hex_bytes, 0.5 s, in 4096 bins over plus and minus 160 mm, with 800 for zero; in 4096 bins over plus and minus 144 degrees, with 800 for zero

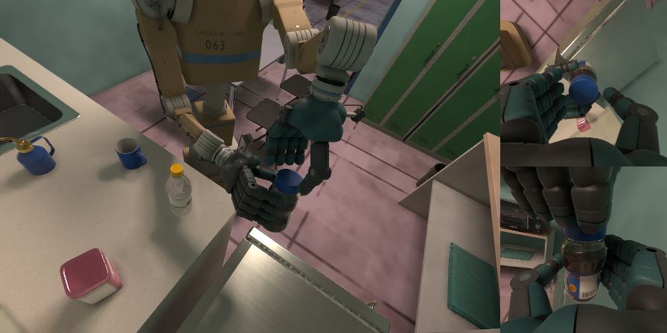R 156 508 302, 75 -3 -66, -65 -24 -73, 70, tips 0 -49 180, 43 47 184, 14 47 184, -14 47 184, -43 47 184. L 171 402 324, -4 97 -25, 26 -23 -94, 77, tips 0 54 180, 43 -50 184, 14 -50 184, -14 -50 184, -43 -50 184. Camera 1690, 13 78 62, 99 -16 0

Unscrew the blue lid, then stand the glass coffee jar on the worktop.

8037FC7FF800800800A618008008008008008008008008008008008008008008008007F98998008008008C08007FA7FC800806801800806801800806801800806801
